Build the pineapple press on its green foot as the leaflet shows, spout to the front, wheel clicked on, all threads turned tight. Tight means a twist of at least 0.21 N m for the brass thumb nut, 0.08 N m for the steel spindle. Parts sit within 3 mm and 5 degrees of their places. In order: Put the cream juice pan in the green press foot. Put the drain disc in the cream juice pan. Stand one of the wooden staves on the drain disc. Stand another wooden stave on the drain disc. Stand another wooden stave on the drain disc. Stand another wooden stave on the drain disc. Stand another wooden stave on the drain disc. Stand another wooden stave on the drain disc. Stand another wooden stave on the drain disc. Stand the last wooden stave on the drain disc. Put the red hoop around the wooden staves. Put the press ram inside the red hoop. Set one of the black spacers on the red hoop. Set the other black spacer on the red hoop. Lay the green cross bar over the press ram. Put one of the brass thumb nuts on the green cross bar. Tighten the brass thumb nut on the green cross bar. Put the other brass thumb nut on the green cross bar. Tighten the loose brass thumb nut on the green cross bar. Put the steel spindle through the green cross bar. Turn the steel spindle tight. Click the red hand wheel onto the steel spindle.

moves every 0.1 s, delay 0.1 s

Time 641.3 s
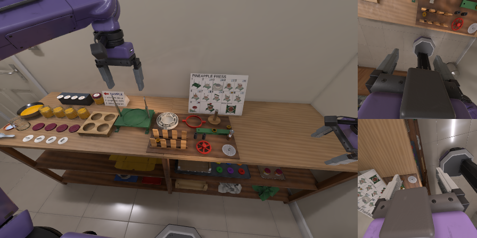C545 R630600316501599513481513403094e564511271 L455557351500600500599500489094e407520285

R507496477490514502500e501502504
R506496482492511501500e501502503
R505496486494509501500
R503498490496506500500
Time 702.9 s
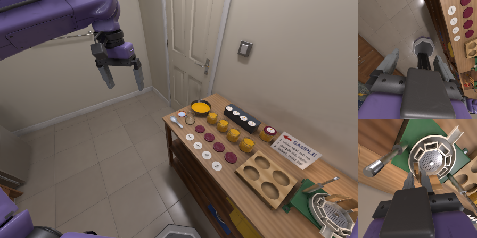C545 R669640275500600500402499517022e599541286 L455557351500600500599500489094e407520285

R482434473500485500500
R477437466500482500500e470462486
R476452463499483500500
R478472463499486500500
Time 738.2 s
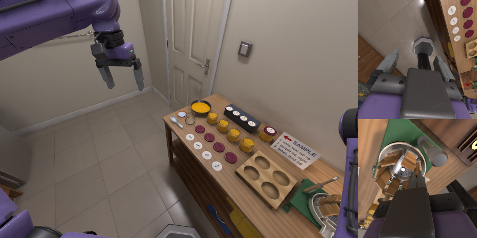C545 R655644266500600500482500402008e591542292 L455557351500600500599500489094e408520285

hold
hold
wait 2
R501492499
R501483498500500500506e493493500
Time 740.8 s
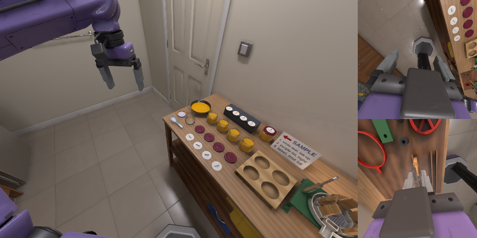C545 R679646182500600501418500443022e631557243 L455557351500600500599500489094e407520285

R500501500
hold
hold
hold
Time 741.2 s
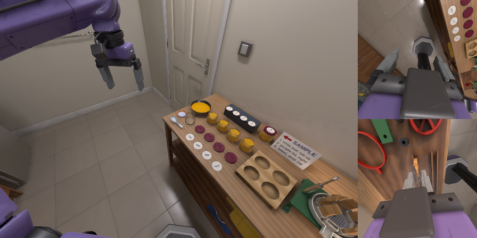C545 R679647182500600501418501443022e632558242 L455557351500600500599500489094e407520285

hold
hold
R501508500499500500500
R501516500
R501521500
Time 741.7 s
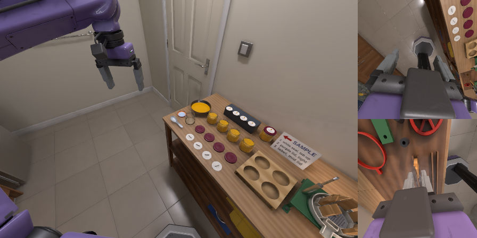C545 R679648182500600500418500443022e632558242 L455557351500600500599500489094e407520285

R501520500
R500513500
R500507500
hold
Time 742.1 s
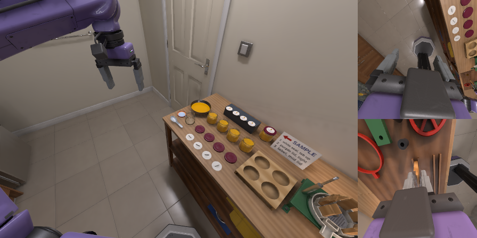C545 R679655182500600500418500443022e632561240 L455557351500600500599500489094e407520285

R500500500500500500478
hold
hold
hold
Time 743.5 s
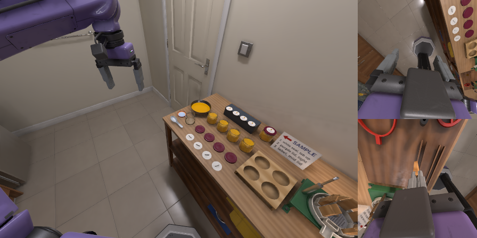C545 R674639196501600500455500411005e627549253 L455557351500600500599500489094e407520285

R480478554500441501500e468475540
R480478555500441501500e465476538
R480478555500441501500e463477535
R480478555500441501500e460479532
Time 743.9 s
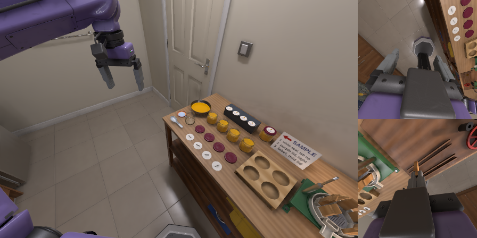C545 R667631215501600500523499403005e616541268 L455557351500600500599500489094e407520285

R480478555500441501500e458480529
R480478555500441501500e456481525
R480478555500441501500e455482522
R480477554500441501500e455483518
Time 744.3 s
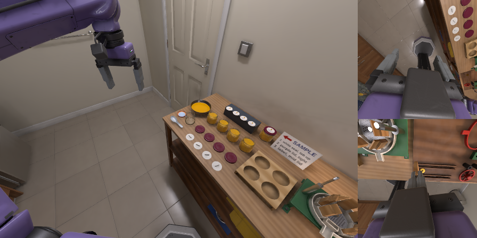C545 R661624234501600499581499441005e602533279 L455557351500600500599500489094e407520285

R480478555501442501500e455484515
R480479554501444501500e456486511
R481484553500451501500e459489509
R482489550500459500500e464493507
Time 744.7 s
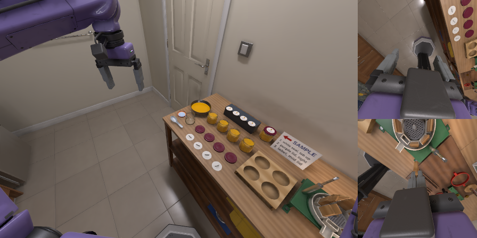C545 R653615255500600500599500514005e582527285 L455557351500600500599500489094e407520285

R484496544500467500500e472496506
R487504536501472500500e480499505
R491518526501477501500e492504506
R494532517501483501500
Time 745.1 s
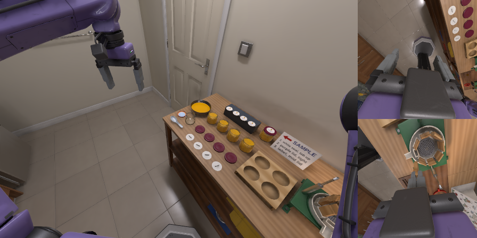C545 R648615268500600500589500546005e575526287 L455557351500600500599500489094e407520285

R497547509500490500500
R499553504e519519509
R500546500e518519509
R500532500e513514506
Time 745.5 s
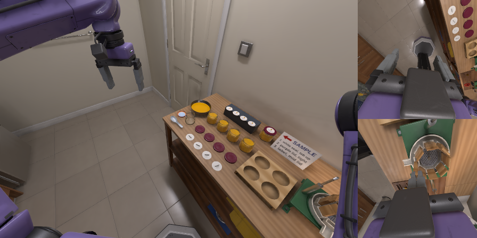C545 R647631271500600500582500557005e578531290 L455557351500600500599500489094e407520285

R500516500e507508503
hold
hold
hold
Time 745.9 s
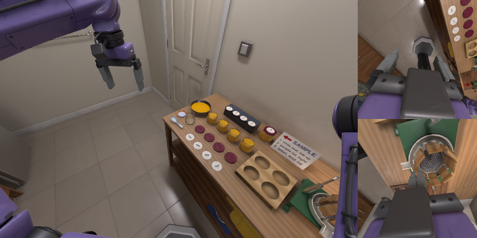C545 R647637271500600500583500556005e581534291 L455557351500600500599500489094e407520285

R500500500
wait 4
R499501500500499501500
R499503500
R500505500
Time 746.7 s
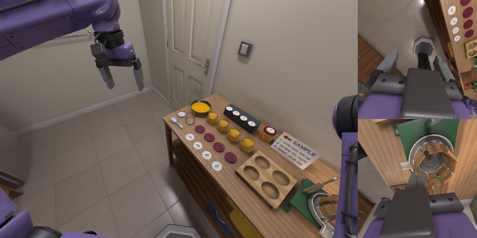C545 R647638271499600500582501557005e582534291 L455557351500600500599500489094e407520285

R500506500501500500500
R500507500
R500507499
R500507499
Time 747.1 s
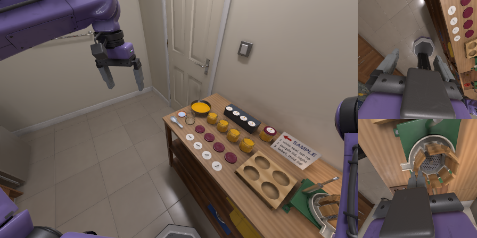C545 R647640271499600501582500557005e583535291 L455557351500600500599500489094e407520285

R500507500
R500507500
R500507500
R500506500
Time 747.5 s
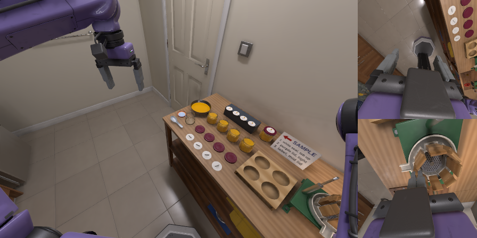C545 R647642271499600501582500557005e584536291 L455557351500600500599500489094e407520285

R500505500
hold
R500501500500500500511
hold
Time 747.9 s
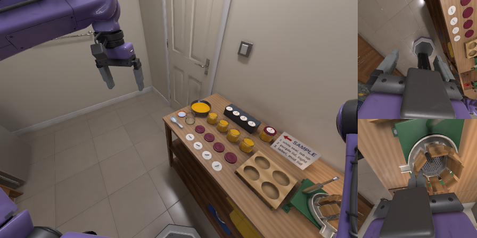C545 R647644271499600501582500557016e585537292 L455557351500600500599500489094e407520285

R500501500
hold
hold
hold
R501491499
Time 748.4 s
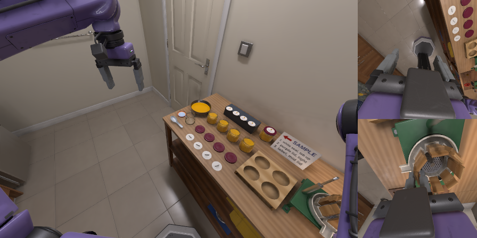C545 R647644271499600500582500557016e585537292 L455557351500600500599500489094e407520285

R502480497500500500514e491493499
R507462488499502499500e490486494
R513450476499503499500e493482490
R521444462499506499500e504481485
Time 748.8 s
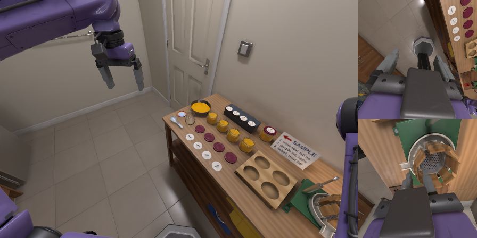C545 R648638270500600500582500557030e582534291 L455557351500600500599500489094e407520285

R527446452499507499500e513484482
R529453450498508500500e519488482
R527460454498507500500e519491482
R520470465498505500500
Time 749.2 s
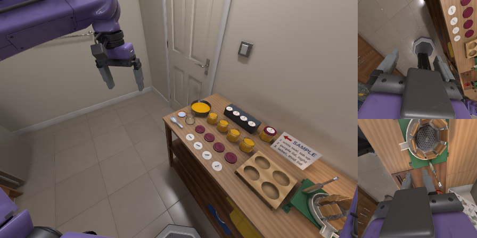C545 R656619256501600499586499550030e586528285 L455557351500600500599500489094e407520285

R513480476498503499500
R506489488499502499500
hold
hold
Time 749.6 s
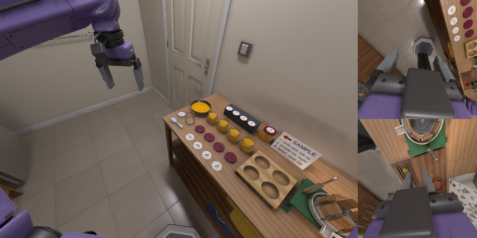C545 R662610246501600497589500546030e590526281 L455557351500600500599500490094e407520285

hold
hold
B500500507
B500500519
L498500500 B500500534
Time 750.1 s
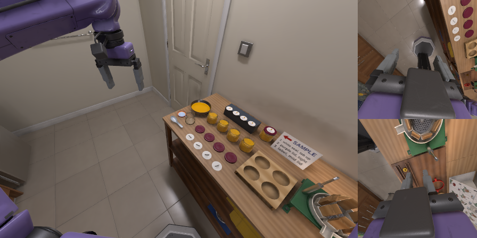C545 R662610246501600497589500545030e589526281 L455557351500600500599500489094e407520285

R499499502 B500500547
B500500558
B500500567
R499500501 L498500499 B500500574
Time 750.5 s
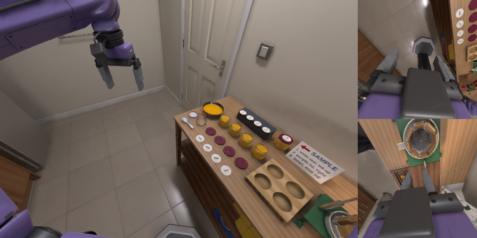C545 R662610246501600497589500545030e589526281 L454557351500600500599500490094e407520285

B500500578
B500500580
R499499500 B500500579
B500500575
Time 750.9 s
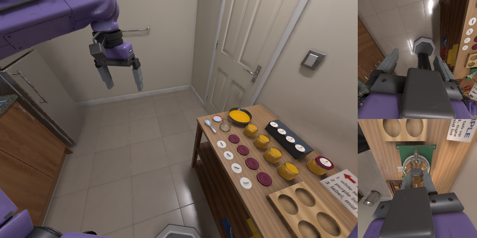C545 R662610246501600497589500546030e589526281 L454557351500600500599500489094e407520284

B500500568
B500500559
B500500549
R501501498 L502500500 B500500537
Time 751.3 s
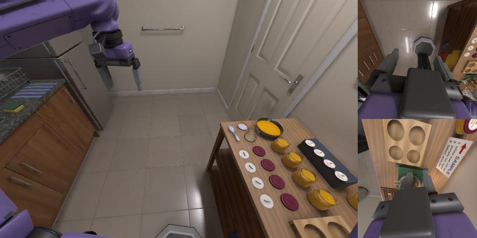C545 R662610246502600497589500545030e590526281 L454557351500600500599500489094e407520284

L502500500 B500500523
R501500498 B499500509
R501500498 L503499500 B494500501
B486500499
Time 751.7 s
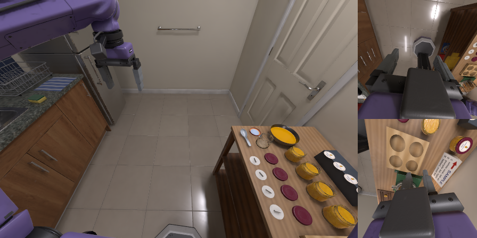C545 R662610246502600497589500546030e590526281 L455557351500600500599500489094e407520284

B476500500
B466500500
B457500500
B449500501
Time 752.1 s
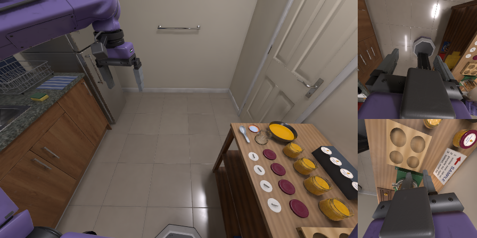C545 R662610245501600497589500546030e589526277 L455557351500600500599500489094e407520281

B442500501
B436500501
B432500500
B429500501
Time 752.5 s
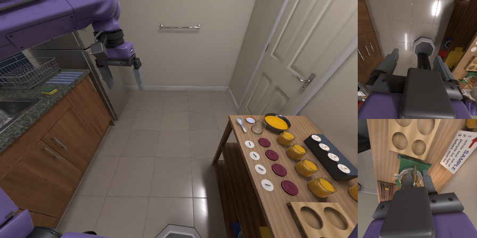C545 R662610245501600497589500546030e590526280 L455557351500600500599500489094e407520284

B427500501
L499500499 B427500501
B428500500
B431500501
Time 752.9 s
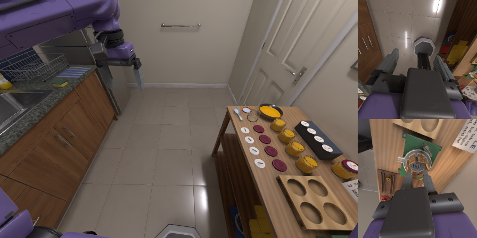C545 R662610246502600497589500546030e590526281 L455557351500600500599500489094e407520285

B435500501
B440500501
B446500500
B453500500
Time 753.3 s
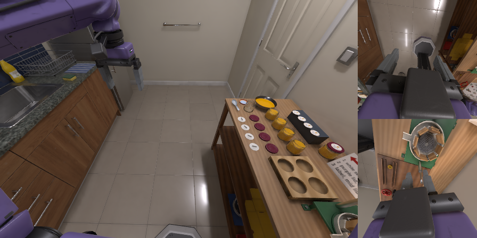C545 R662610246502600498589500546030e590526281 L455557351500600500599500489094e407520285

B462500500
B471500500
B481500500
B491500500
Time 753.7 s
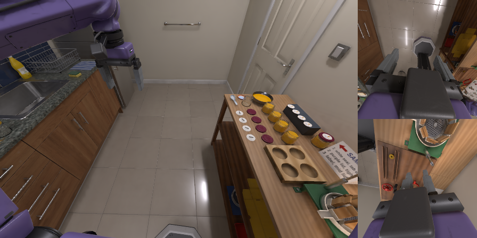C545 R662610246502600498589500546030e590526282 L455557352500600500599500489094e407520286

B498500492
B501500476
R501500501 L501501502 B501500456
R502501497 L503499499 B500500443
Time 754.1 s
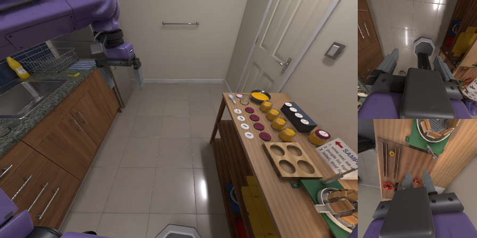C545 R662610245502600497589500546030e590526280 L455557351500600500599500489094e408520284

L504498498 B500500438
B500500442
L500500500 B500500454
B500500472
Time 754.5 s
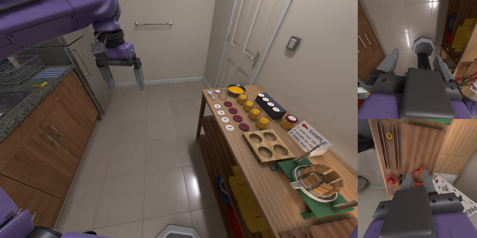C545 R662611245501600497589500546030e590526280 L455557352500600500599500489094e408520287

R497498502 L496501501
R498499502 L496500500
hold
hold
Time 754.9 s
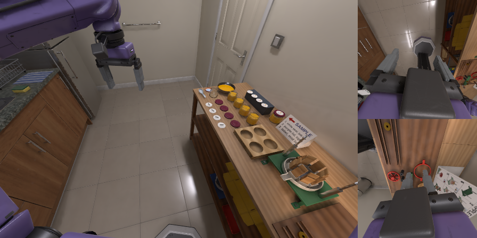C545 R662610245501600497589500546030e590526280 L455557352500600500599500490094e408520285

L501500499
R500500500
hold
hold
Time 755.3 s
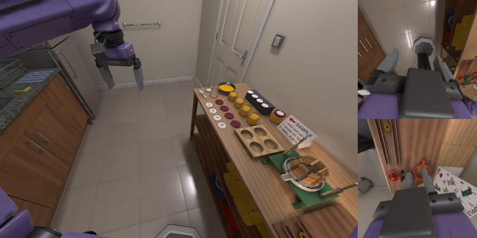C545 R662610246501600497589500546030e590526281 L455557351500600500599500489094e407520285

hold
hold
hold
R503505494500501500500
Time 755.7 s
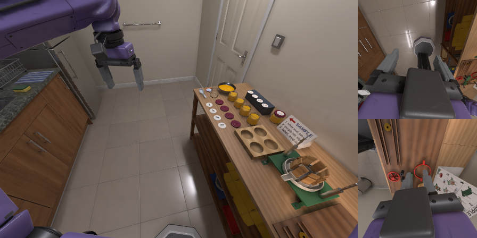C545 R662610245502600497589500546030e590526281 L455557351500600500599500489094e407520285

R507512485500502500500
R514524471499504500500
R520535459498506499500e540518486
R525544449498508499500e548525481
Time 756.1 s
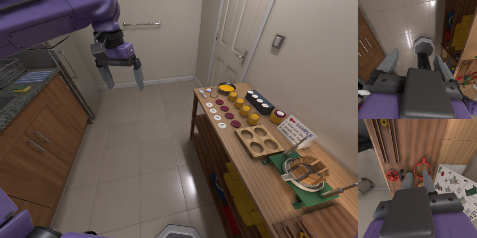C545 R665615239501600497590500543030e595527279 L455557351500600500599500489094e408520284

R527548444498509499500e552529475
R528548442498509499500e551532469
R527548442498509499500e548534465
R527548442498509498500e544538461
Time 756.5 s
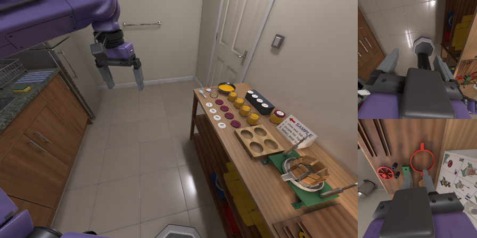C545 R675634218501600494595501532030e616540267 L455557351500600500599500489094e407520285

R526548444498509498500
R523548451498507498500
R519545461498506499500
R512537475
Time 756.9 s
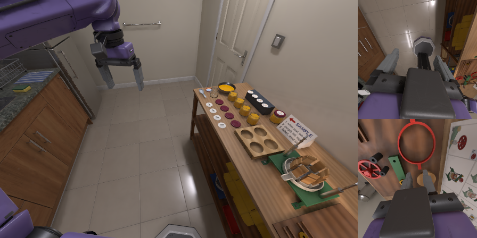C545 R682648202501600492597501524030e626550257 L455557351500600500599500489094e407520285

R506526487
R502514496
hold
hold
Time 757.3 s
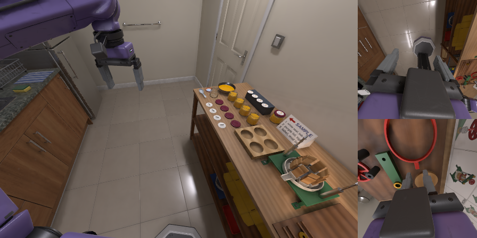C545 R685657198501600492598500522030e630557249 L455557351500600500599500489094e407520285

R500500500
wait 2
R500509499
R499518499499501499500
R499528498
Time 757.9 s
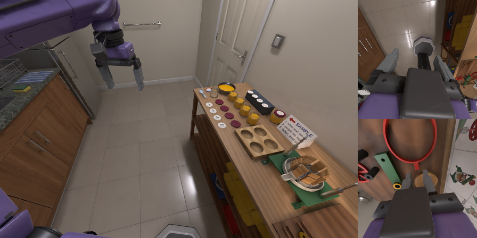C545 R685659197502600491598500522030e631558249 L455557351500600500599500489094e407520285

R500532499
R500530499500500500500
R500525500
R500515500
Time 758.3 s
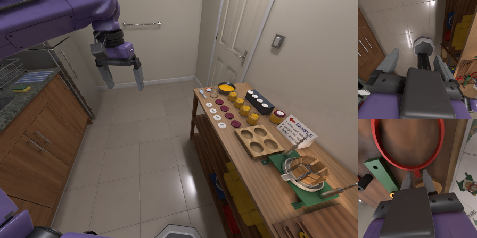C545 R685670197502600491598500521030e632564244 L455557351500600500599500489094e407520285

hold
hold
R499500500500500500470
hold
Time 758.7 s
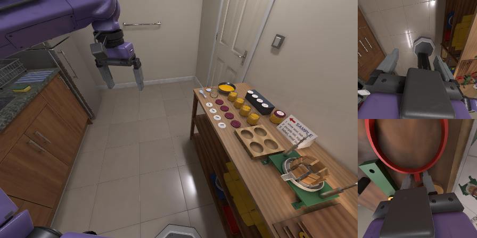C545 R685672197502600491598500521030e633564243 L455557351500600500599500489094e407520285

R500500500
hold
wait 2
R500491500
R500480500
